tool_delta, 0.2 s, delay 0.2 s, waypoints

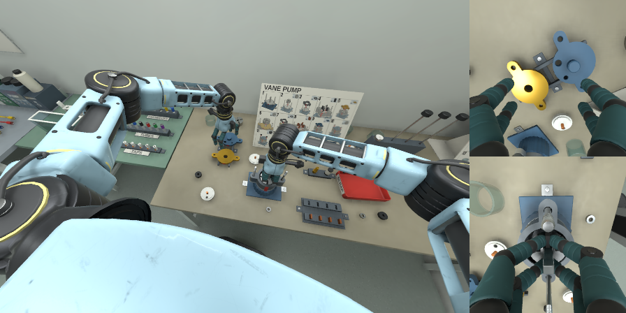R 132 553 270, -1 100 0, -17 -1 -99, 0, tips 19 -8 130, 19 8 130, -19 5 130, -19 -5 130. L -39 561 469, 0 100 0, 63 0 77, 88, tips 19 52 131, 19 -52 131, -19 -53 131, -19 53 131. Base. Head 21 57. Camera 1442, 0 84 55, 100 0 0

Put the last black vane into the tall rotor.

R500500500500500500509t500494501i500506501m500506500r500494500 L500500500500499500499t500500500i500501500m500500500r500501500 B500500500
